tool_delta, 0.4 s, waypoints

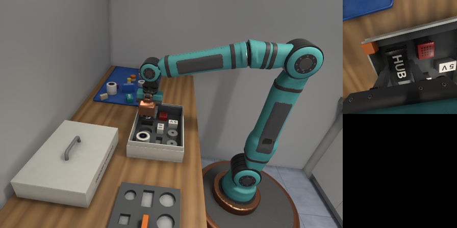R -40 566 823, 0 100 1, 100 0 -4, 49. Base. Camera 1442, 7 55 83, 99 -12 0

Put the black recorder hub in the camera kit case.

R500500513500500500494 B500500500
